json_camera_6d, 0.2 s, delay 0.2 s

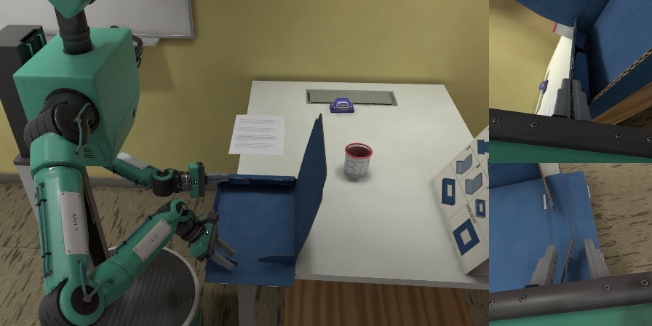R -42 264 1296, 70 62 37, -10 58 -81, 39. L -67 49 1588, 96 -8 25, -1 94 35, 2. Base. Camera 1030, -2 -81 -59
{"right": {"position": [-0.042, 0.264, 1.296], "rotation": [0.711, -0.526, -0.466, -0.096, 0.584, -0.806], "gripper": 0.039}, "left": {"position": [-0.067, 0.049, 1.588], "rotation": [0.267, 0.338, -0.902, -0.010, 0.937, 0.348], "gripper": 0.002}, "base": [0.000, 0.000, 0.000]}

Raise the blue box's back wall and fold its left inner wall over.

{"right": {"position": [-0.042, 0.264, 1.297], "rotation": [0.712, -0.525, -0.466, -0.096, 0.585, -0.805], "gripper": 0.000}, "left": {"position": [-0.067, 0.049, 1.589], "rotation": [0.269, 0.344, -0.900, -0.015, 0.935, 0.354], "gripper": 0.000}, "base": [0.000, 0.000, 0.000]}
